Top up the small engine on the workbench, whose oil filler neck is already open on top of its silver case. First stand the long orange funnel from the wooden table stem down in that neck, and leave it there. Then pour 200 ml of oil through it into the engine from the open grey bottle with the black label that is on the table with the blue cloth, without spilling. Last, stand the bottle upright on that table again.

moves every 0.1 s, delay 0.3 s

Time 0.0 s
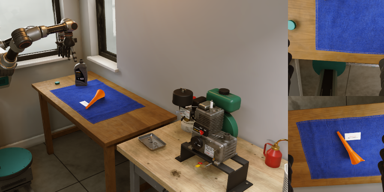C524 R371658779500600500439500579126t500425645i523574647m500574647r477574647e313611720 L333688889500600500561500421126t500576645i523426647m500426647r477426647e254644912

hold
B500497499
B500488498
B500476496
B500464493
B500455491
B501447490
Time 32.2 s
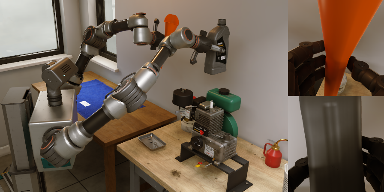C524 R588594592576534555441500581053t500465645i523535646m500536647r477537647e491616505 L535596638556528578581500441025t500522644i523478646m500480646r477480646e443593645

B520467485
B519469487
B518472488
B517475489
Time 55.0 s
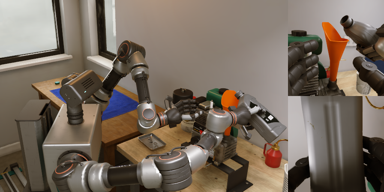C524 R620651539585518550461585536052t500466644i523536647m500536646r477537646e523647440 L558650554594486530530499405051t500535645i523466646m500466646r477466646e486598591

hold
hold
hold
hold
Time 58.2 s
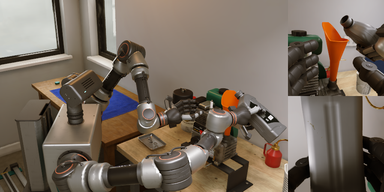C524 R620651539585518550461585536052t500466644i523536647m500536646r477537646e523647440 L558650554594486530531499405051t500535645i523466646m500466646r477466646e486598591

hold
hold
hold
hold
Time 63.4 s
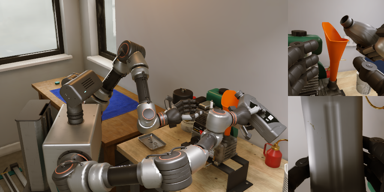C524 R620651539585518550461585536052t500466644i523536647m500536646r477537646e523647440 L558650554594486530531499405051t500535645i523466646m500466646r477466646e486598591

hold
hold
hold
hold
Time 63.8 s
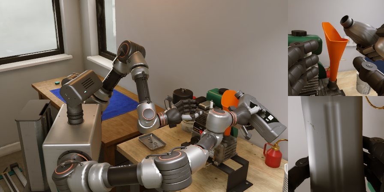C524 R620651539585518550461585536052t500466644i523536647m500536646r477537646e523647440 L558650554594486530531499405051t500535645i523466646m500466646r477466646e486598591

hold
R500502500502500502500 L498495499
R500505499505499505500 L496490497
R501509498507499508500 L494484496
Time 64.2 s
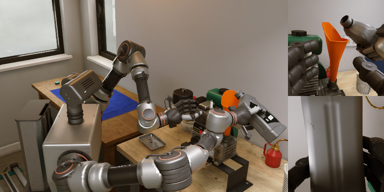C524 R620651539585518550461585536052t500466644i523536647m500536646r477537646e523647440 L558650554594486530530499405051t500535645i523466646m500466646r477466646e486598591

R501511497509500510500 L492480494
R501510497510500511500 L491478494
R501509498510500511500 L491478494
R502508498510500511500e500500499 L491479494500500501500
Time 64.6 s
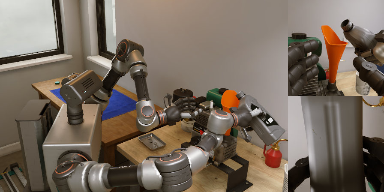C524 R621654539583521552454579541052t500466644i523536647m500536646r477537646e523648439 L557646552594486530530499405051t500535645i523466646m500466646r477466646e484596592

R502506498510500511500e499498499 L492478494
R501501497511501511500e498496498 L492478494
R500493496511502511500 L492479494
R499477494510504509500 L493483495
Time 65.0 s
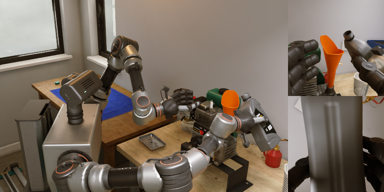C524 R622659538578527556441561553052t500466644i523536647m500536646r477537646e524649438 L553637550594487531531499405051t500535645i523466646m500466646r477466646e478592594

R497463493509505507500 L494488497
R496456493507506506500 L496494498
R496453493506507505500
R497453492506507505500
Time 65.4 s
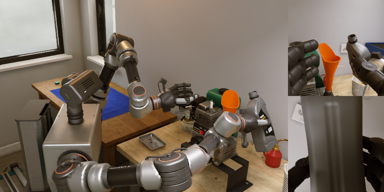C524 R623656536576530558435541564052t500466644i523536647m500536646r477537646e522645438 L550628547594487531531499405051t500535645i523466646m500466646r477466646e473590596

R498453492506507505500
R497453492507507505500
R496453493507507504500
R497453492506507504500e490479513
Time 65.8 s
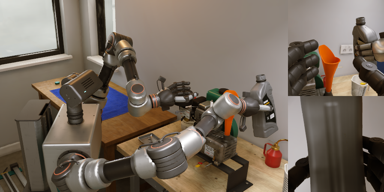C524 R621637533578531554438527574052t500466644i523536647m500536646r477537646e518633440 L549627547594487530531499405051t500535645i523466646m500466646r477466646e472590596

R497453492506507505500e490479517
R496453492507507505500e491481519
R496455493507507504500e493484520
R497463494505506503500e494487520
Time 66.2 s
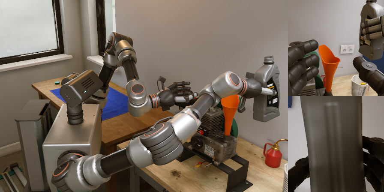C524 R621616529581532549445515582052t500466644i523536647m500536646r477537646e513624445 L549627547594487530531499405051t500535645i523466646m500466646r477466646e472590596

R498474496503504502500e496491517
R499486498502502501500e498495509
hold
hold
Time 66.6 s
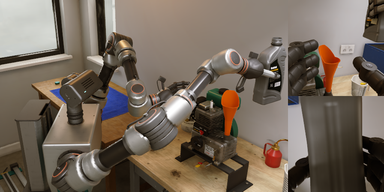C524 R619598526583534544452503588052t500466644i523536647m500536646r477537646e510617453 L549627547594487531531499405051t500535645i523466646m500466646r477466646e472590596

hold
R499498500 B500501500
B497504503
B492510509
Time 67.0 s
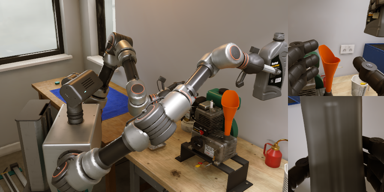C524 R619595525583534543454501589052t500466644i523536647m500536646r477537646e510616456 L549627547594487530531499405051t500535645i523466646m500466646r477466646e472590596

B487518515
B482525521
B478532526
R497498503500500500500 B474538531
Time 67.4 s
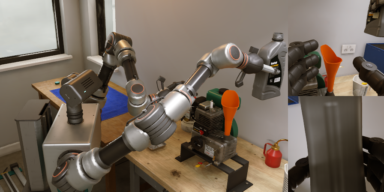C524 R618595531583534545452500588052t500466644i523536647m500536646r477537646e508616462 L547627551594487532532499405051t500535645i523466646m500466646r477466646e467590601

B472544535
B471550538
B469554541
B470558543
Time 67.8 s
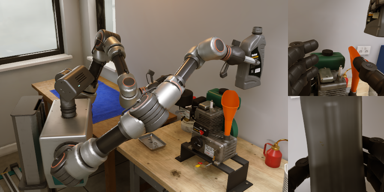C524 R605595563578534552445500583052t500466644i523536647m500536646r477537646e502616487 L533627577591487540540499409051t500535645i523466646m500466646r477466646e448590622

B472560544
B473561544
B475561543
B478560542
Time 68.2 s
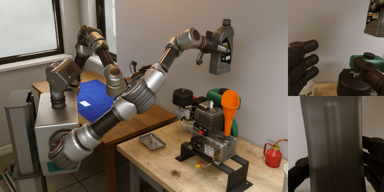C524 R587595606572534560436500577052t500466644i523536647m500536646r477537646e495616514 L514627611586487550550499414051t500535645i523466646m500466646r477466646e428590643

L499499499 B482557540
B485553537
B488547533
B491541528
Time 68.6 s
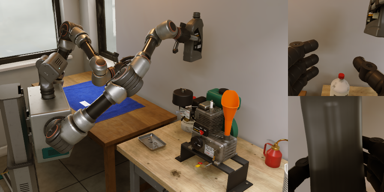C524 R561595656563534569426500567052t500466644i523536647m500536646r477537646e482616552 L488627651578487561562499421051t500535645i523466646m500466646r477466646e399590671

B494534523
B496526518
B497517512
B498508506
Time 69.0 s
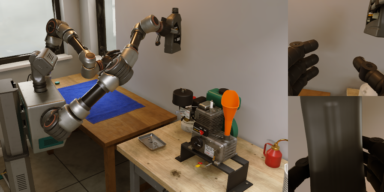C524 R539595694556534575419501559052t500466644i523536647m500536646r477537646e472616582 L467627682571487569569499428051t500535645i523466646m500466646r477466646e376590691

hold
hold
R501499498
hold
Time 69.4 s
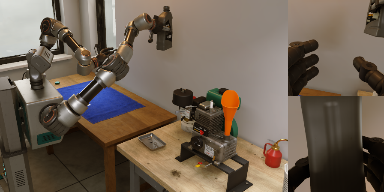C524 R530595708553534578417501556052t500466644i523536647m500536646r477537646e468616593 L458627693568487572572499431051t500535645i523466646m500466646r477466646e368590698

hold
hold
hold
hold
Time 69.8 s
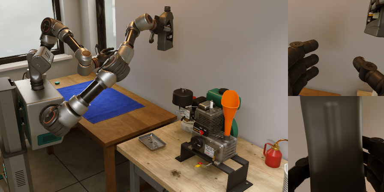C524 R531595706553534578417500556052t500466644i523536647m500536646r477537646e468616593 L460627692568487572572499431051t500535645i523466646m500466646r477466646e368590698

hold
R498500501
R496508503500499500500
R493519506500498500500
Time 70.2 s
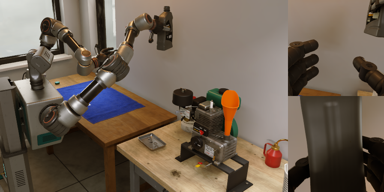C524 R531595706553534578417500556052t500466644i523536647m500536646r477537646e468616593 L459627692568487572572499431051t500535645i523466646m500466646r477466646e368590698

R491532511500497500500
R489541514500496500500e513512490
R487545516500495500500e512513492
R486545516501495500500e512515495
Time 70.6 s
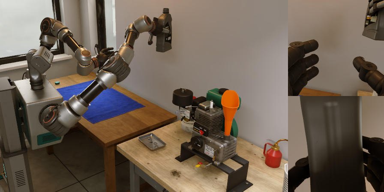C524 R529599708551534578416500555052t500466644i523536647m500536646r477537646e470617591 L459627692568487572572499431051t500535645i523466646m500466646r477466646e368590698

R486544516501495500500e512517498
R487545515500495500500e512519501
R488545515500495500500e512521503
R487545516500495500500
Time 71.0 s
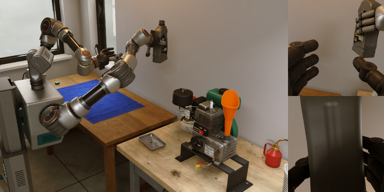C524 R523622716546534582413500548052t500466644i523536647m500536646r477537646e476625588 L459627692568487572572499431051t500535645i523466646m500466646r477466646e368590698

R486544516500495500500
R487544516500495500500
R487544516500495500500
R487545515500495500500
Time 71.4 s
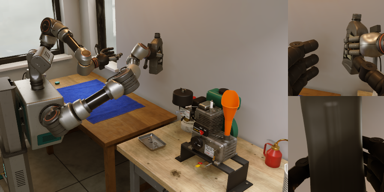C524 R518640723540534585410500543052t500466644i523536647m500536646r477537646e480633590 L459627692568487572572499431051t500535645i523466646m500466646r477466646e368590698

R487545515500495500500
R487545516501495500500
R487544516501495500500
R487544516500495500500
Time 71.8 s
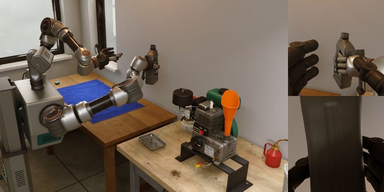C524 R513660730534535587407500536052t500466644i523536647m500536646r477537646e485647594 L459627692568487572572499431051t500535645i523466646m500466646r477466646e368590698

R487544515500495500500
R486545515500495500500
R488544516501496500500
R487545516501496500500
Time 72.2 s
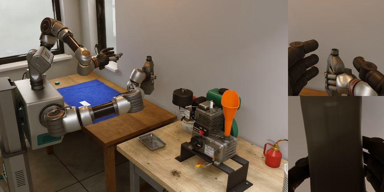C524 R507681738527534590404500529052t500466644i523536647m500536646r477537646e487663600 L459627692568487572572499431051t500535645i523466646m500466646r477466646e368590698

R487545515500495500500
R487543515500495500500
R489541513500496500500
R491539510500497500500
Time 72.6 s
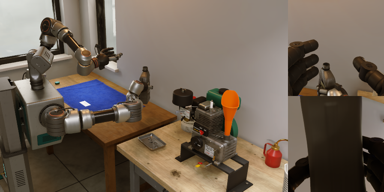C524 R500705746520534592402500521052t500466644i523536647m500536646r477537646e483684608 L459627692568487572572499431051t500535645i523466646m500466646r477466646e368590698

R494535505
R498531501
R500527499
R499523499
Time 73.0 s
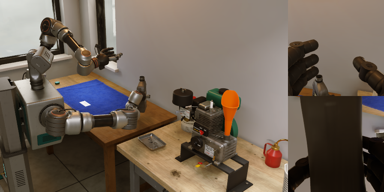C524 R496721751515535593401500516052t500466644i523536647m500536646r477537646e479694613 L459627692568487572572499431051t500535645i523466646m500466646r477466646e368590698

R499516500
R500510500
R500506499
R499505499t500521494i500488498m500488498r500488498
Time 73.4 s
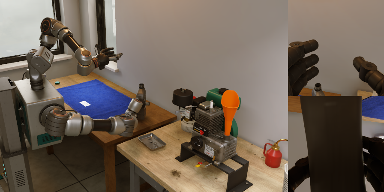C524 R496734752514535593401500515052t500466644i523536647m500536646r477537646e475705614 L459627692568487572572499431051t500535645i523466646m500466646r477466646e368590698

Rt500507499i500496500m500496500r500496500
Rt500499500i500501500m500501500r500501500
Rt500499500i500501500m500501500
Rt500499500i500502500m500502500r500502500
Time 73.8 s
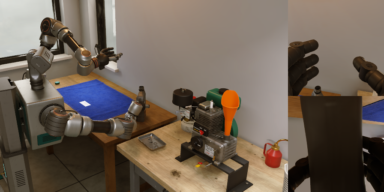C524 R496738752515534593401500516053t500466644i523536647m500536646r477537646e473708614 L459627692568487572572499431051t500535645i523466646m500466646r477466646e368590698

Rt500499500i500502500m500502500r500502500
Rt500494500i500506500m500506500r500506500
Rt500486500i500510500m500510500r500511500
Rt500483500i500513500m500513500r500514500
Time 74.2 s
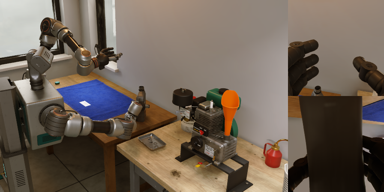C524 R495738752515534593401500516058t500463645i523538647m500538647r477539646e473708614 L459627692568487572572499431051t500535645i523466646m500466646r477466646e368590698

Rt500488500i500509500m500509500r500509500
Rr500503500
hold
R500500499
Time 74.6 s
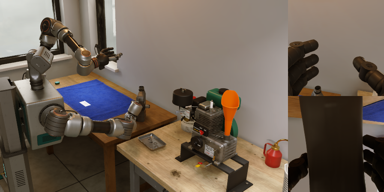C524 R495738752515534593401500516077t500453645i523547647m500547647r477549647e473708614 L459627692568487572572499431051t500535645i523466646m500466646r477466646e368590698

R499498493
R498497486
R497495478
R496494471
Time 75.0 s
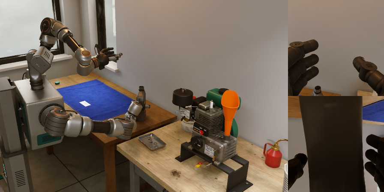C524 R495738751515534593401500516087t500447645i523552647m500552647r477552647e473709614 L459627692568487572572499431051t500535645i523466646m500466646r477466646e368590698

R495493468
R495493469
R495493469
R495493470
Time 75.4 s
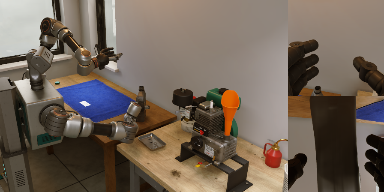C524 R494736742515535593401500516087t500447645i523552647m500552647r477552647e479709604 L459627692568487572572499431051t500535645i523466646m500466646r477466646e368590698

R496494476
R497496483
R499498491
R500500498
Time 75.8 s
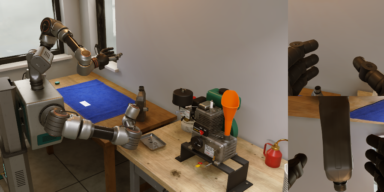C524 R492733728515534593401500516087t500447645i523552647m500552647r477552647e484709589 L459627692568487572572499431051t500535645i523466646m500466646r477466646e368590698

hold
hold
hold
hold
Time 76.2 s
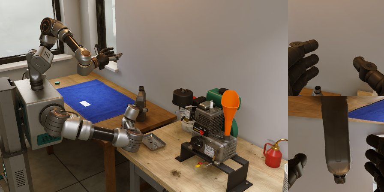C524 R491732723515534593401500516087t500447645i523552647m500552647r477552647e485709584 L459627692568487572572499431051t500535645i523466646m500466646r477466646e368590698

hold
R501501501
hold
hold
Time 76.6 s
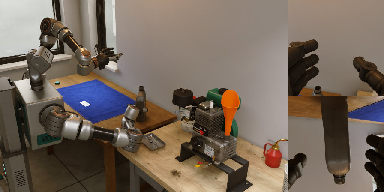C524 R491732723515534593401500516087t500447645i523552647m500552647r477552647e485709585 L459627692568487572572499431051t500535645i523466646m500466646r477466646e368590698

hold
hold
hold
hold
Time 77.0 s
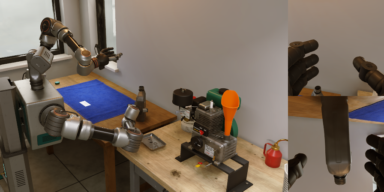C524 R491732723515534593401500516087t500447645i523552647m500552647r477552647e485709585 L459627692568487572572499431051t500535645i523466646m500466646r477466646e368590698

hold
hold
hold
hold
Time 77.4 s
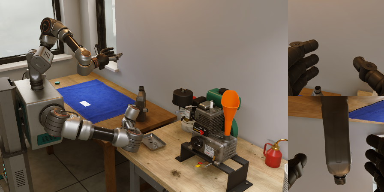C524 R491732723515534593401500516087t500447645i523552647m500552647r477552647e485709585 L459627692568487572572499431051t500535645i523466646m500466646r477466646e368590698

hold
hold
hold
hold
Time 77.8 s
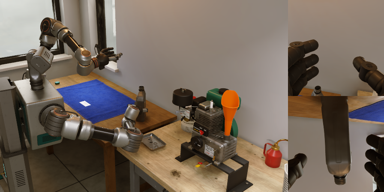C524 R491732723515534593401500516087t500447645i523552647m500552647r477552647e485709585 L459627692568487572572499431051t500535645i523466646m500466646r477466646e368590698

hold
hold
hold
hold
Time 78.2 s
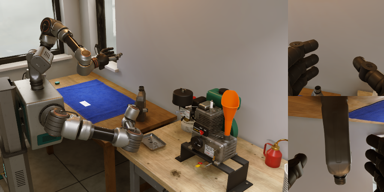C524 R491732723515534593401500516087t500447645i523552647m500552647r477552647e485709585 L459627692568487572572499431051t500535645i523466646m500466646r477466646e368590698

done
